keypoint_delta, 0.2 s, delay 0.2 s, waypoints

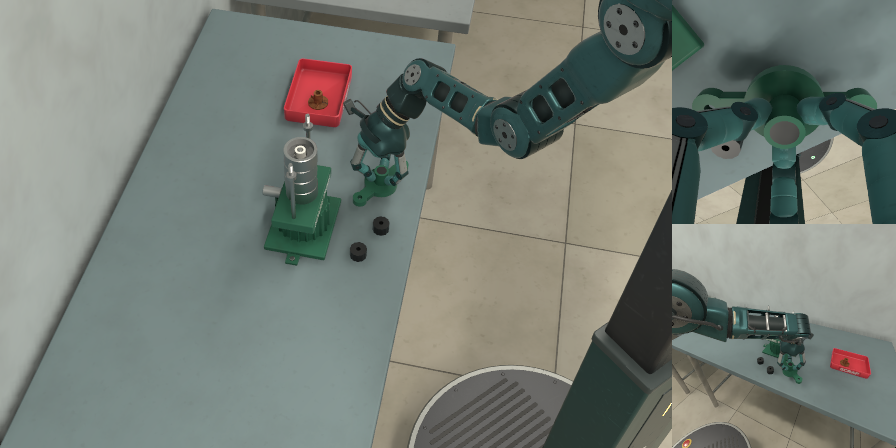R 89 1297 1121, 0 100 0, 97 0 26, 22, tips 0 -19 151, 17 10 151, -17 10 151. Base. Camera 1363, 0 79 61, 100 0 0

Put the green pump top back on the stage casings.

R472407485514500500484500502t500520490i475486483m525486483 B500500500
